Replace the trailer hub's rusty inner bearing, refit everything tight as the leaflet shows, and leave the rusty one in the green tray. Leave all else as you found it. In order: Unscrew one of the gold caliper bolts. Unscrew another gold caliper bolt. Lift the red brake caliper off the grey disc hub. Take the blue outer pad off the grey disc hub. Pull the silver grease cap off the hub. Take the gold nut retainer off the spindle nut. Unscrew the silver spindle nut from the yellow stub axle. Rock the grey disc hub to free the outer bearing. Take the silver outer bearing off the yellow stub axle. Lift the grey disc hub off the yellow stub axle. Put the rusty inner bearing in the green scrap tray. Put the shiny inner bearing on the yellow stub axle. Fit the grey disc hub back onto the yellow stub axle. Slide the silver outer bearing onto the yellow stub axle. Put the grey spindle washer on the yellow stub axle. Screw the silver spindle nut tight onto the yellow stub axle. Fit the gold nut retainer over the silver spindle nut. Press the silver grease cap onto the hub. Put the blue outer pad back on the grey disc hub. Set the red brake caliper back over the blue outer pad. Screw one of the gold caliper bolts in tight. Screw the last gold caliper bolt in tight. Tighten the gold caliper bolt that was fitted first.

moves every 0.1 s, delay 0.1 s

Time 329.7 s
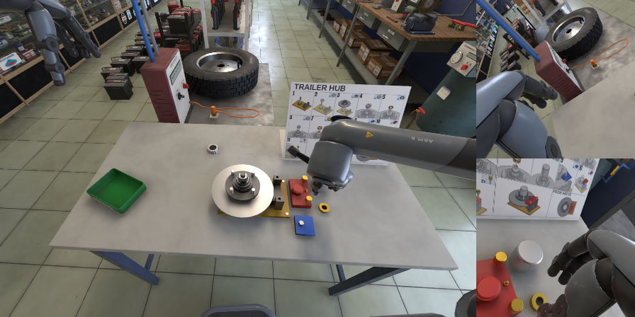C548 R561625333498600501593502537036t517521624i526573625m506573625r487541566e614559287 L424544349500600500503500400096t517513622i529394623m506393625r482393621e379549266 E498549

R468484504499552499500e453480551
R469484504499552499500e457475540
R470484505499553500500e463482528 Le500501500
R470486505499553500500e469483520 Le500500500
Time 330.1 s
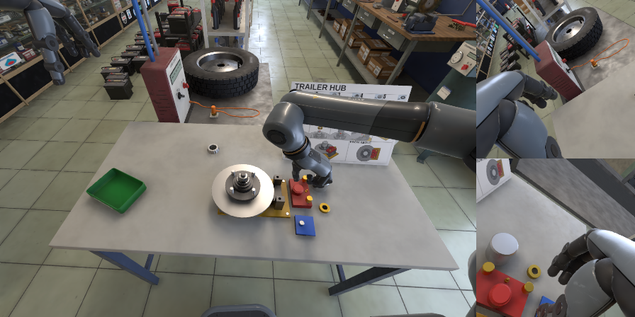C548 R548617335500600501592501461036t517521624i526573625m506573625r487541566e597550304 L424544349500600500503500400096t517513622i529394623m506393625r482393621e379549266 E498549

R470489505499553500500e473480515
R469493505499553500500e479481510
R469497505499553501500e489493505
R469499505500553501500e497504502
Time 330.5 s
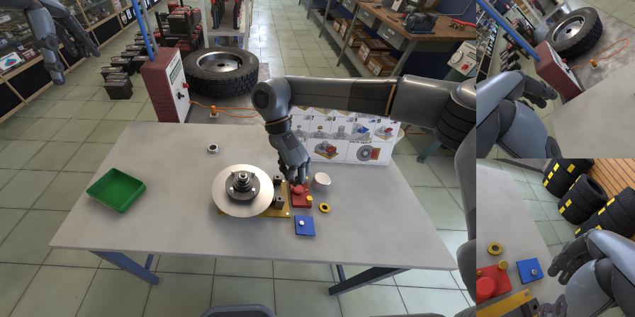C548 R534613337501600501537500407036t517521624i526573625m506573625r487541566e587544309 L424544349500600500503500400096t517513622i529394623m506393625r482393621e379549266 E498549

R469500505500553500500
R470500505500553500500e512515495
R470501505500553501500e518512491
R469501504500552501500e518505490
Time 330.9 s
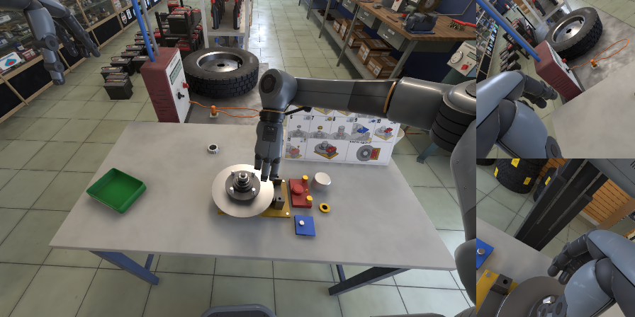C548 R521612340501600501460501409036t517521624i526573625m506573625r487541566e591548307 L424544349500600500503500400096t517513622i529394623m506393625r482393621e379549266 E498549

R469501504500552501500e518500489
R470505504500551501500e517496489
R474512503500546501500
R484520502500528502500
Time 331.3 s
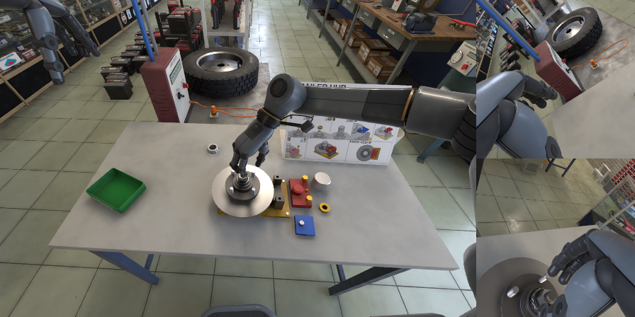C548 R508614342502600500408502462036t517521624i526573625m506573625r487541566e597547304 L424544349500600500503500400096t517513622i529394623m506393625r482393621e379549266 E498549

R494525501500510502500
R499526500
R500520500
R501511499
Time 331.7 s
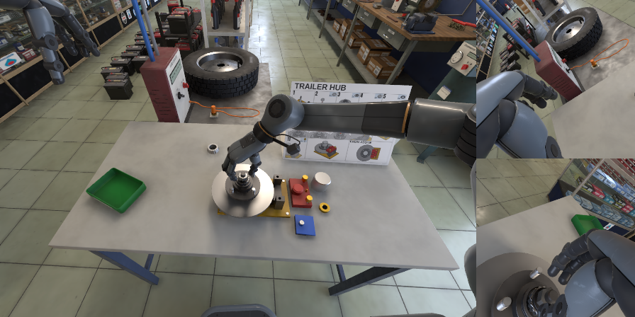C548 R505624342501600499403500477036t517521624i526573625m506573625r487541566e597551304 L424544349500600500503500400096t517513622i529394623m506393625r482393621e379549266 E498549

R500503499
hold
hold
R503500502t500503500i500498500m500497500
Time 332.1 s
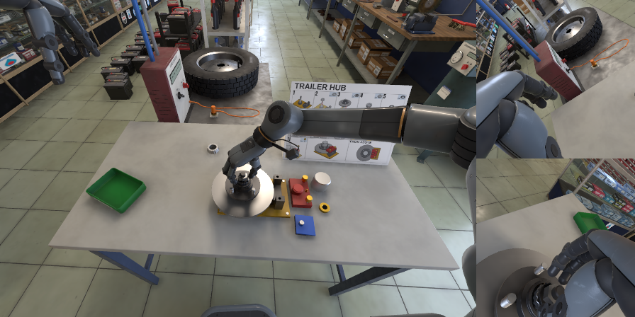C548 R505625342500600500403500477036t517521624i526573625m506573625r487541566e597552304 L424544349500600500503500400096t517513622i529394623m506393625r482393621e379549266 E498549

R505500504t500505500i500495500m500495500
Rm500495500
Rt500504500i500495500m500495500
Rt500504500i500495500m500499500
